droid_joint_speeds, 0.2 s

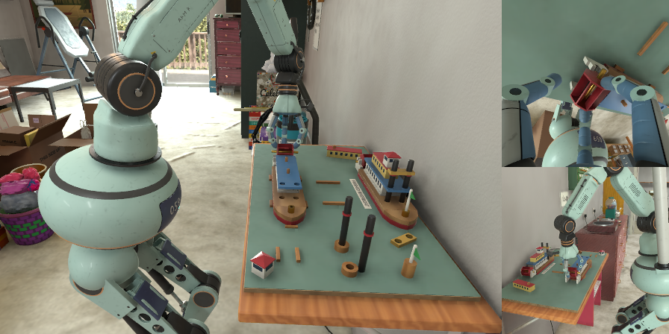R joints -43 29 108 -23 48 147, 328 264 96, 1 -25 -97, 6 -97 25, 60, tips 0 -46 147, 30 16 147, -31 16 147. Torso joints 232. Base. Camera 316 -703 451, -9 90 -42, 99 11 1

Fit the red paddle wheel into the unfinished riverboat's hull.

[0.00, 0.05, 0.00, -0.02, -0.04, 0.02, 0.68, 0.000, 0.000, 0.000, 0.000, 0.000, 0.000, 0.000, 0.000, 0.000, 0.000, 0.000, 0.000, 0.00]
